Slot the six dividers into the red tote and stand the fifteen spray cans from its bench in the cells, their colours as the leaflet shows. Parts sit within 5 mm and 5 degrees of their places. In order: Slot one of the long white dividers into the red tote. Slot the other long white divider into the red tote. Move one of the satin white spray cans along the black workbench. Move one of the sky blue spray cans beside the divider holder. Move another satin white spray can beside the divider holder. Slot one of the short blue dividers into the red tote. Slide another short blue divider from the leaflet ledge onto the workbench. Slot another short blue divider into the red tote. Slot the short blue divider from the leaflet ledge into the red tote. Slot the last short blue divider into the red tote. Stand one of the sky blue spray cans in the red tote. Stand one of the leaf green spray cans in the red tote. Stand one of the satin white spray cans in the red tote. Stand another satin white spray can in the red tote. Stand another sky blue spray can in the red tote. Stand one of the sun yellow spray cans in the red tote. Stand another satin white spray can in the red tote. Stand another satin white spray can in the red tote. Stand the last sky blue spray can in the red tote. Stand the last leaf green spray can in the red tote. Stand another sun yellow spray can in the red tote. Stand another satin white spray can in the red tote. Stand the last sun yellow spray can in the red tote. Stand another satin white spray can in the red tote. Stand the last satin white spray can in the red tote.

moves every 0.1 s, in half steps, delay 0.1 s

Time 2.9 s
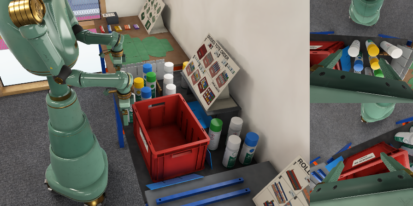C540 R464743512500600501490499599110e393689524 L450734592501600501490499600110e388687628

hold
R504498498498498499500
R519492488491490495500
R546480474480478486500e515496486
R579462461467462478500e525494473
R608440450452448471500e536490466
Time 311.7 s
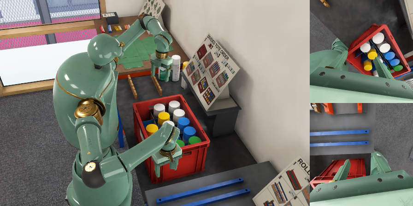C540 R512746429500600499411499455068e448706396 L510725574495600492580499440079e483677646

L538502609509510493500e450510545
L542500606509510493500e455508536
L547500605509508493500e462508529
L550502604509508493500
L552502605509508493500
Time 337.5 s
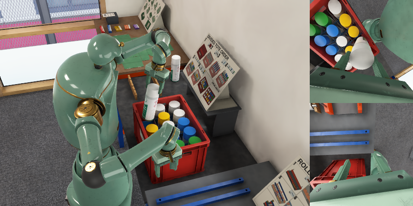C540 R512746429500600499411499455068e448706396 L500722533486599495417491555063e507684606

L497568501
L496564500501500498500
L489562498503500495500
L475570495504500489500
L466580491506502482500
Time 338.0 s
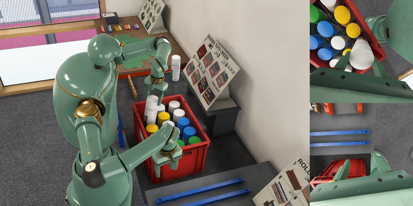C540 R512746429500600499411499455068e448706396 L497742532491600496416494555063e510694605

L470584492506502482500e510540471
L480580495503500490500
L489568498502500497500
L495556501
L497546501
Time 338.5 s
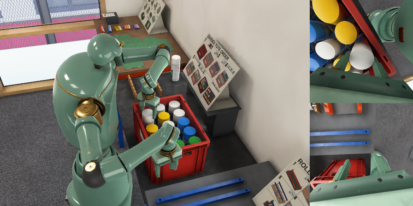C540 R512746429500600499411499455068e448705396 L493763531500600499417501555063e512705600

L499540502
L499532502
L499520502
L498508499
hold
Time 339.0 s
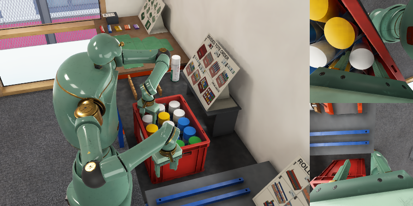C540 R512746429500600499411499455068e448705396 L493771531500600500417500555063e512710600

hold
hold
L500500500500500500510
L498500499500500500503
L500486500
L499462502
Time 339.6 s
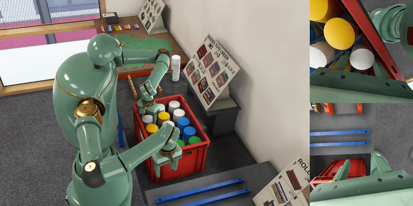C540 R512746429500600499411499455068e448705396 L493770531500600500417500555066e512709600

L500438504
L500426507
L508438530503496499500
L519468570505490499503
L528492598507488500500e479494594
